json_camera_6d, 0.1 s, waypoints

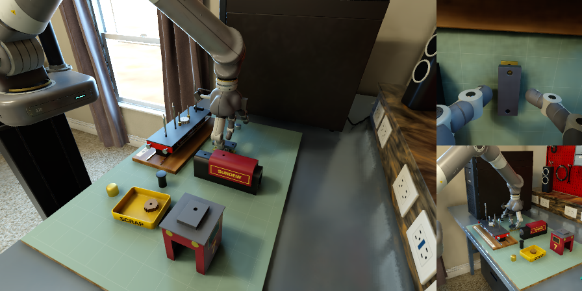R 22 -21 749, -1 82 57, 40 -52 75, 44, tips 0 -35 176, 30 122 159, 0 32 178, -30 124 157. Base. Camera 456, 2 -83 -55
{"arm": {"position": [0.022, -0.021, 0.749], "rotation": [-0.917, -0.235, 0.322, 0.399, -0.522, 0.754], "gripper": 0.044, "thumb": [0.000, -0.035, 0.176], "index": [0.030, 0.122, 0.159], "middle": [0.000, 0.032, 0.178], "ring": [-0.030, 0.124, 0.157]}, "base": [0.000, 0.000, 0.000]}

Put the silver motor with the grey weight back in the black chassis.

{"arm": {"position": [0.021, -0.006, 0.758], "rotation": [-0.918, -0.235, 0.319, 0.396, -0.522, 0.755], "gripper": 0.044, "thumb": [0.000, -0.035, 0.176], "index": [0.030, 0.126, 0.156], "middle": [0.000, 0.033, 0.178], "ring": [-0.030, 0.124, 0.157]}, "base": [0.000, 0.000, 0.000]}
